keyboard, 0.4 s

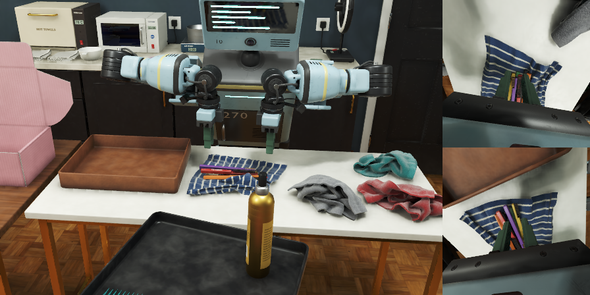R -35 574 1254, 0 100 -1, 23 1 97, 23. L 155 573 1215, 0 100 -1, -22 -1 -98, 23. Base. Camera 1477, 0 43 90, 100 -1 0

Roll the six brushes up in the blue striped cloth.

R> d4 w10 L> w7
